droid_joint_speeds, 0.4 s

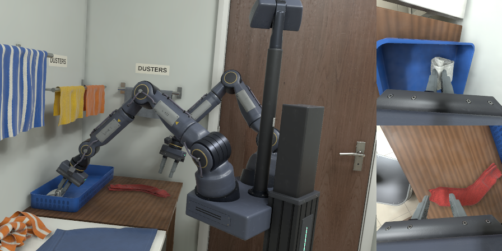R joints -17 48 9 103 -21 28 -69, 446 36 112, 7 31 -95, 94 31 17, 44. L joints -1 59 -43 80 28 13 86, 612 461 56, 41 32 -86, 67 53 52, 7. Torso joints 538. Base. Camera -678 1130 552, 67 -73 -13, -73 -68 8

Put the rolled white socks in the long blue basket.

[0.00, 0.00, 0.00, 0.00, 0.00, 0.00, 0.00, 0.60, 0.02, 0.03, 0.02, 0.00, 0.00, 0.07, 0.00, 0.95, 0.000, 0.000, 0.000, 0.000]
